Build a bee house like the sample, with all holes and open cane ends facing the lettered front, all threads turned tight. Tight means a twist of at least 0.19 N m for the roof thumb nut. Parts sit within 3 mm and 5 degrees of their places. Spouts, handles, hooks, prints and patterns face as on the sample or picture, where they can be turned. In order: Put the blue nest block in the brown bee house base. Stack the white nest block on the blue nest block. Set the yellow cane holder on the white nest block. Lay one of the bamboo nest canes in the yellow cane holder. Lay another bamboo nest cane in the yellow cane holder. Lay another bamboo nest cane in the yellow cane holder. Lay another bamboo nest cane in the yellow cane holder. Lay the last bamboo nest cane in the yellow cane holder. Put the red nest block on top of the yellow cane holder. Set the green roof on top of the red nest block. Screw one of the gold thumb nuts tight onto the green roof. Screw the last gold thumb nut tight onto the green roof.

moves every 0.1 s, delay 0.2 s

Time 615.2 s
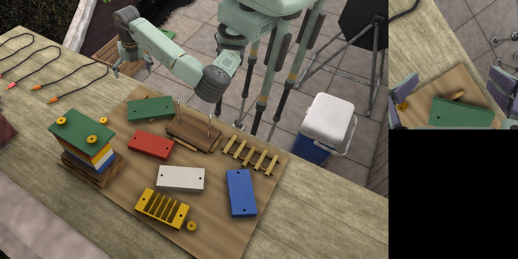C553 R440683462490599504592507539120e515647408

hold
R500497500
R500490500e500491500
R500482500e500482500
R500476500e500477500
R500475500e500476501
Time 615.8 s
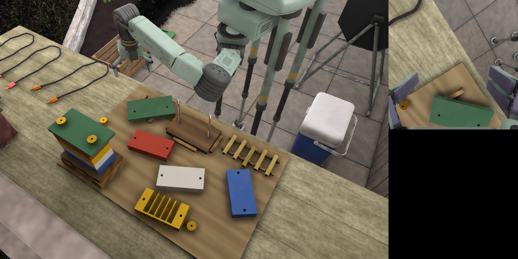C553 R439680462490599504592507539120e515646408

R500477500e500478501
R500480500e500480500
R500487500e500484498
R500494500
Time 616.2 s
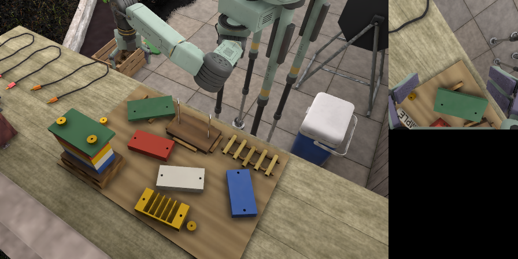C553 R439670462490599504592507540120e515636408

hold
hold
hold
hold
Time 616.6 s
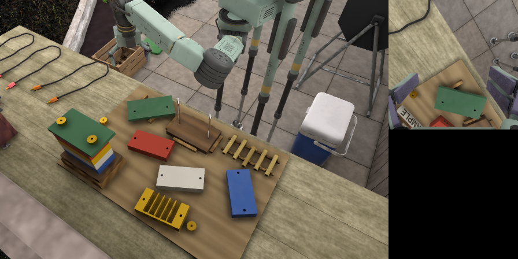C553 R440668462491599504592507539120e515632408

B501500502
B504499511
B511497526
B517496542
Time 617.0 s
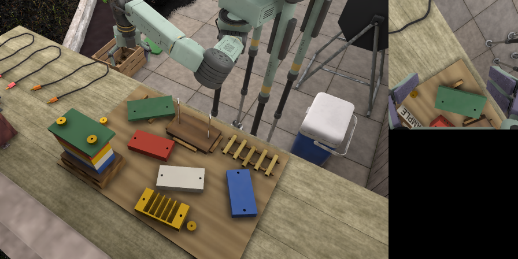C553 R440668461490599504591507540120e515632408

B523495555
B526495564
B528494567
B528494567
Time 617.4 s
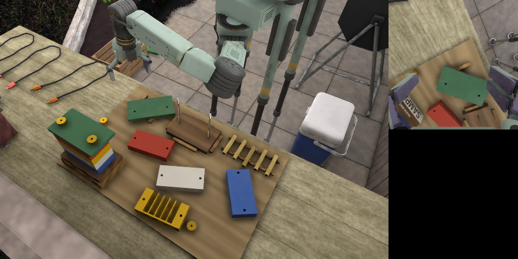C553 R442668439490599502585507552120e523632398

B526494563
B522496553
B515497538
B509498523
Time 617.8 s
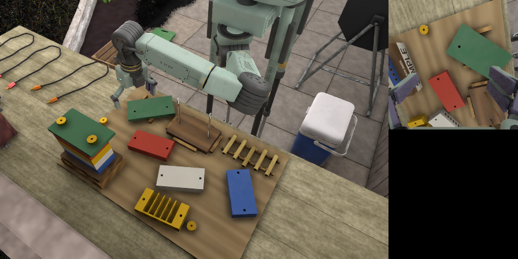C553 R451668408490599501574507567120e539632382

B503499511
B500500515
B500499530
B502499548
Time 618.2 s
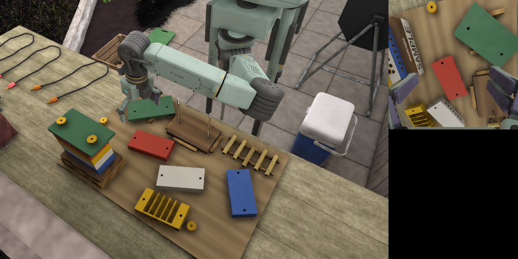C553 R456668398490599500570507571120e547632377

B503499559
B503499561
B502499557
B502499545
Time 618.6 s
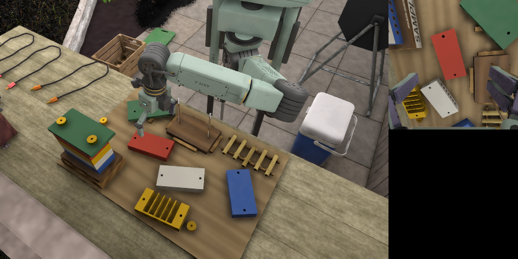C553 R473668383490599499559507581120e563632376

B501499527
hold
hold
hold
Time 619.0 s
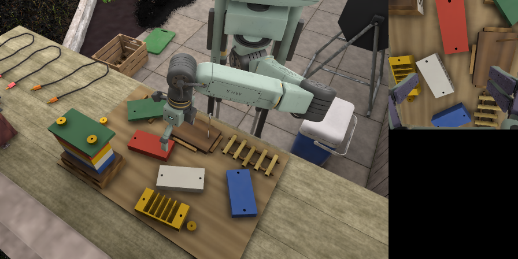C553 R488668373490599498549507587120e580632376

hold
hold
R503498502500497500475
R507497504500492500500
